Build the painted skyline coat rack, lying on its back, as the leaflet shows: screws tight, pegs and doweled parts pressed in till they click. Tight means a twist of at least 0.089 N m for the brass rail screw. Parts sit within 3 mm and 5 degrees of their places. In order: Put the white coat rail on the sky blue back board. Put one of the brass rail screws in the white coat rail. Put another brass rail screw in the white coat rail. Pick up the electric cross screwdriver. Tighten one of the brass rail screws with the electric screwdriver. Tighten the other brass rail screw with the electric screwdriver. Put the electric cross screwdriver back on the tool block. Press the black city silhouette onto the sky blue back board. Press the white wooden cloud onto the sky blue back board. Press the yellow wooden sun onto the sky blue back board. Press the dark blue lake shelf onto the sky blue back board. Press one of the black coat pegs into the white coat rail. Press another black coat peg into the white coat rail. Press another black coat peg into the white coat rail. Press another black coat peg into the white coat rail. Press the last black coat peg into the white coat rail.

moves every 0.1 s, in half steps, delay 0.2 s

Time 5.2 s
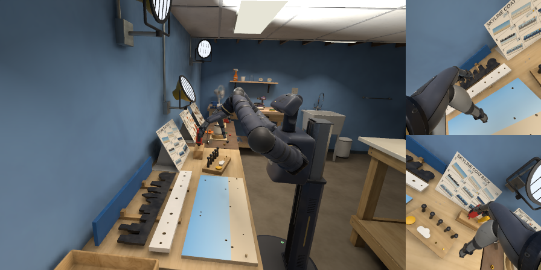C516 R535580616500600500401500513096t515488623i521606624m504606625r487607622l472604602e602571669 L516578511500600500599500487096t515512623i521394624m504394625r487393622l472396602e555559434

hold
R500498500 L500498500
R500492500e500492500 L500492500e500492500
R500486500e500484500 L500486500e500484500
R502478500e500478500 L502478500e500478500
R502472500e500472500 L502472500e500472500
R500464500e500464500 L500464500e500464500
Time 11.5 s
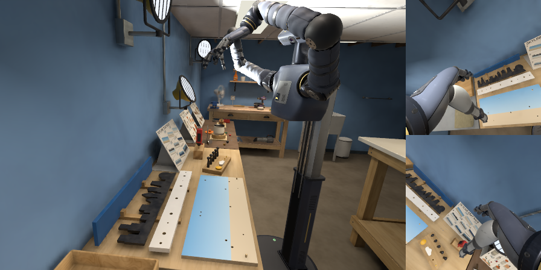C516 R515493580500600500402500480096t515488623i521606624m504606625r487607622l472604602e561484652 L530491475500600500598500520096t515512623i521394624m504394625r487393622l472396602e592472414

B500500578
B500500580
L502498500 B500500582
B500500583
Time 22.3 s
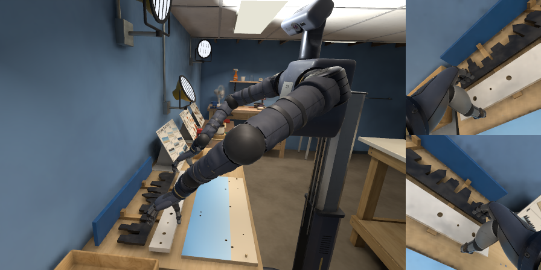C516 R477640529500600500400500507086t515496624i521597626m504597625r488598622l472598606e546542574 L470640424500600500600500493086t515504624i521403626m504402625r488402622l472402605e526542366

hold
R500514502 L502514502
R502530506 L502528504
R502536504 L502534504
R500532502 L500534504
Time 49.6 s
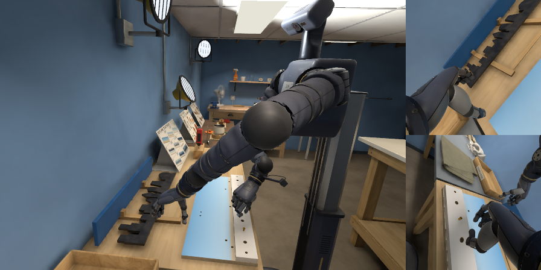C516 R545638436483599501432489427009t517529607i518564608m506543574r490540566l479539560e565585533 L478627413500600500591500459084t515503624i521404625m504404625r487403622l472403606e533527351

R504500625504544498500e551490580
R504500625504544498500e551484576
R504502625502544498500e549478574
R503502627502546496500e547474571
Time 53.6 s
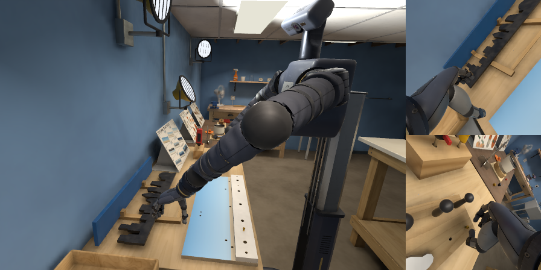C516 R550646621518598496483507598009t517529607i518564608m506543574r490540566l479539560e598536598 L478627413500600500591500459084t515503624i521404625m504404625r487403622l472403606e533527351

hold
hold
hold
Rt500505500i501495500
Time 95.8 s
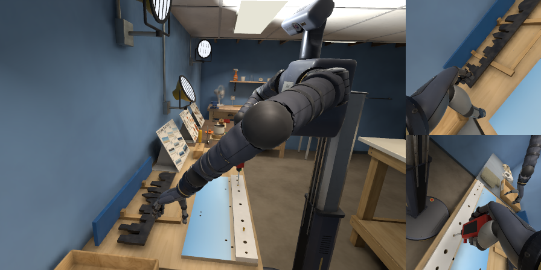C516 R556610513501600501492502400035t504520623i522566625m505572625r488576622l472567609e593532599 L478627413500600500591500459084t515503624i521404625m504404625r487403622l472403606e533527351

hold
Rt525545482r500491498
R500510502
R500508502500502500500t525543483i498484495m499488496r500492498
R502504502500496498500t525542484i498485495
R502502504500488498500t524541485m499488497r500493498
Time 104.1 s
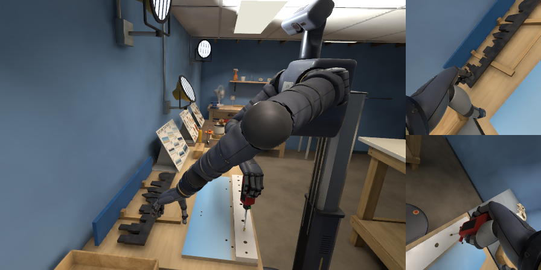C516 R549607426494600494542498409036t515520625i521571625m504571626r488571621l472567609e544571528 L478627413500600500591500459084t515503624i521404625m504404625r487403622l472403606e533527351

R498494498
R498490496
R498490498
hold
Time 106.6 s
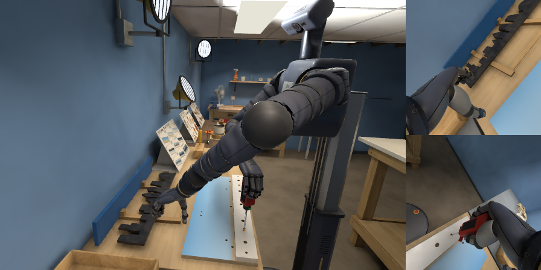C516 R549608426493600495542498409036t516520625i521571625m505571626r488571621l472567609e544571527 L478627413500600500591500459084t515503624i521404625m504404625r487403622l472403606e533527351

hold
hold
R500512504
hold
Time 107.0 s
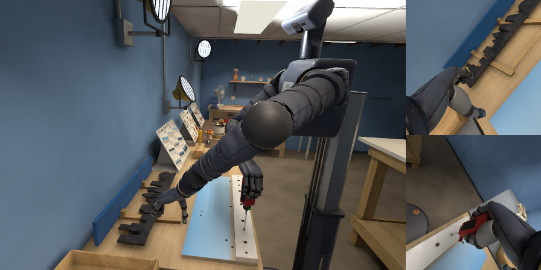C516 R549608427494600495542498409036t516520625i521571625m505571626r488571621l472567609e544571528 L478627413500600500591500459084t515503624i521404625m504404625r487403622l472403606e533527351

hold
hold
R498512502
hold
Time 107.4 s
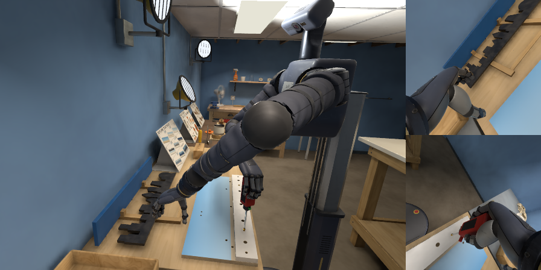C516 R549608427494600495542498409036t516520625i521571625m505571626r488571621l472567609e544571528 L478627413500600500591500459084t515503624i521404625m504404625r487403622l472403606e533527351

hold
hold
R498512504
hold
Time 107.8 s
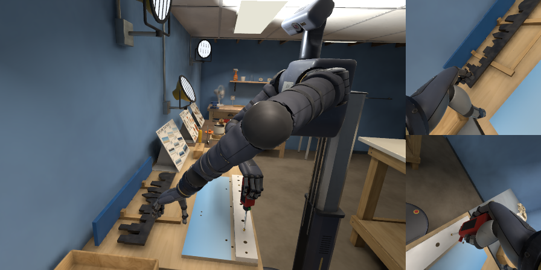C516 R549609427494600495542498409036t516520625i521571625m505571626r488571621l472567609e544571528 L478627413500600500591500459084t515503624i521404625m504404625r487403622l472403606e533527351

hold
R500512502
hold
R498512502
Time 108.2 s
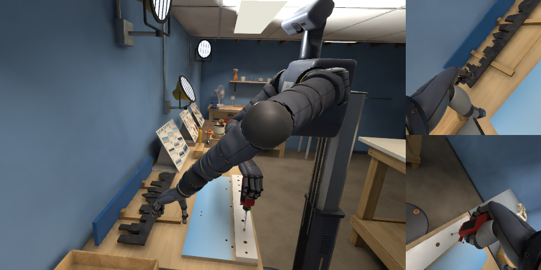C516 R549609427494600495542498409036t516520625i521571625m505571626r488571621l472567609e544572528 L478627413500600500591500459084t515503624i521404625m504404625r487403622l472403606e533527351

hold
R498512504
hold
hold
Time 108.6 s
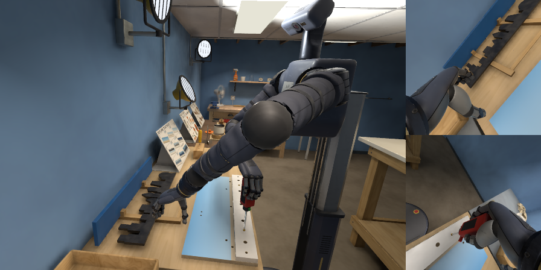C516 R549609427494600495542498409036t516520625i521571625m505571626r488571621l472567609e544572528 L478627413500600500591500459084t515503624i521404625m504404625r487403622l472403606e533527351

R500512502
hold
hold
R498512504
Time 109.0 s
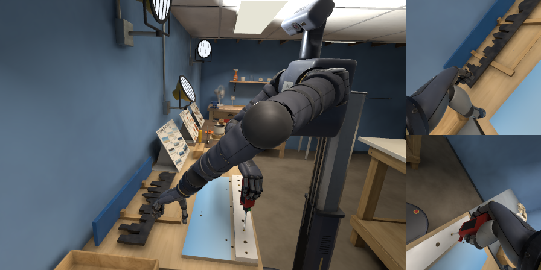C516 R549609427494600495542498409036t516520625i521571625m505571626r488571621l472567609e544572528 L478627413500600500591500459084t515503624i521404625m504404625r487403622l472403606e533527351

hold
R500512504
R500512502
hold
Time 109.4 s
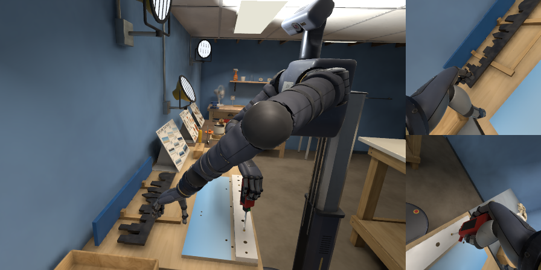C516 R549610427494600495542498409036t516520625i521571625m505571626r488571621l472567609e544572528 L478627413500600500591500459084t515503624i521404625m504404625r487403622l472403606e533527351

R498512502
R498514502
hold
R498512504
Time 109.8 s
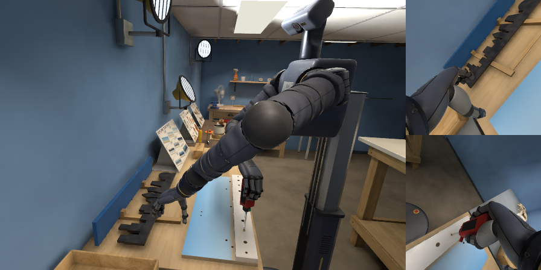C516 R549610427493600495542498409036t513520624i522570625m505572626r488573621l472567609e544572528 L478627413500600500591500459084t515503624i521404625m504404625r487403622l472403606e533527351

Rt509542484i499481495r500491498
R496512502t514542484
R494512502t518543484i498485496r500490498
Rt522544484
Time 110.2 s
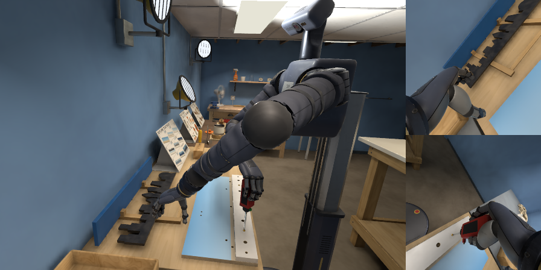C516 R550610427494600494543498410034t502520623i523566625m506573626r488576621l472567609e544572528 L478627413500600500591500459084t515503624i521404625m504404625r487403622l472403606e533527351

R494514502t523544484m498486496
Rt524544483
Rt525544482
hold
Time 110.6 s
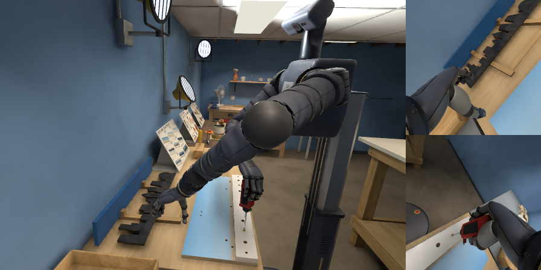C516 R549610427494600494544498410035t503520623i522566625m506573626r488576621l472567609e544572528 L478627413500600500591500459084t515503624i521404625m504404625r487403622l472403606e533527351

Rt526545481m498486495
hold
R496512504502504500500t525543484r500491498
R496508504502496500500t524541485i498486496m498487496
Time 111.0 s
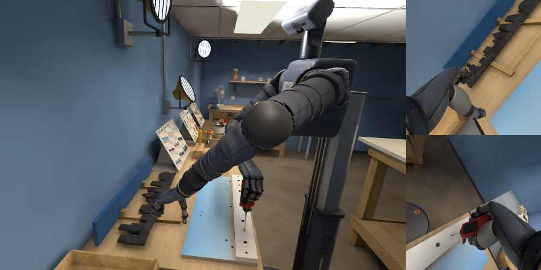C516 R549610427494600494544498410035t506520624i522567625m505573625r487576621l472567609e544571528 L478627413500600500591500459084t515503624i521404625m504404625r487403622l472403606e533527351

R496504504502488500500t523540485r500491498
R496500506502482500500t522539486
R496498506502478500500t521538486r500492498
R496496506500476500500m499488496
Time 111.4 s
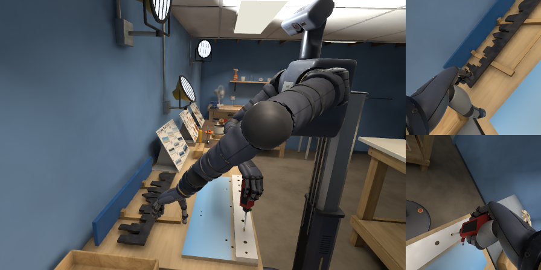C516 R549610427494600495555499417036t511520624i522570626m504573625r487574621l472567609e542569526 L478627413500600500591500459084t515503624i521404625m504404625r487403622l472403606e533527351

R496494506500478500500
R498494506500482500500t515535487i498481495
R498494504498484500500
R498494504498484500500t510534488i498479494r501495499
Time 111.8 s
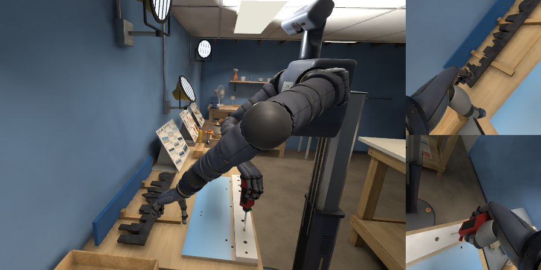C516 R548610427496600494570499429036t519521624i521572626m503573625r486571621l472567609e539567523 L478627413500600500591500459084t515503624i521404625m504404625r487403622l472403606e533527351

R498494504500484502500
R498494502500484502500t506533488r501496499
R496492502500484500500
R496492504500484500500t502532489i500478494m501490497r501496499
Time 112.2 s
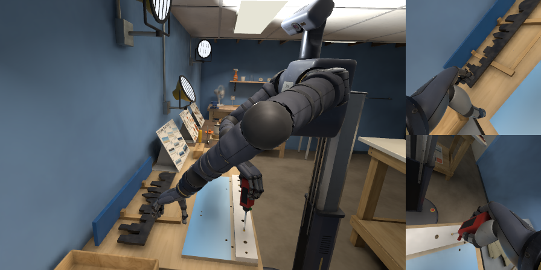C516 R548610428496600493580499440035t524522624i520573626m503571625r486569620l472567609e537565521 L478627413500600500591500459084t515503624i521404625m504404625r487403622l472403606e533527351

R498492502500484500500
R500492502500488500500t498532489m501492497
R500494504500492502500
R500500502t494532489i501478494
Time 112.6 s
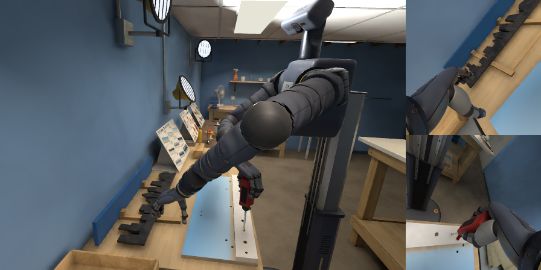C516 R547609428498600492586498449034t526522624i519573626m503569625r487566620l472567609e536563518 L478627413500600500591500459084t515503624i521404625m504404625r487403622l472403606e533527351

hold
R500500500502500500500t493532489m501492497
hold
Rt493532489
